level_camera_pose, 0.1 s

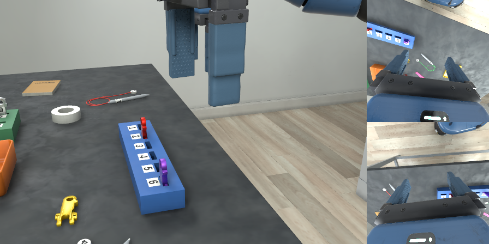R 33 178 769, 0 100 0, 37 0 -93, 94. L 16 109 388, 0 100 0, 37 0 -93, 94. Camera 310, -1 38 93, 100 1 0
R508545442500600500537500407094 L504527347500600500537500407094

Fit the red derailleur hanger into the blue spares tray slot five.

R507545440500600500546500411054
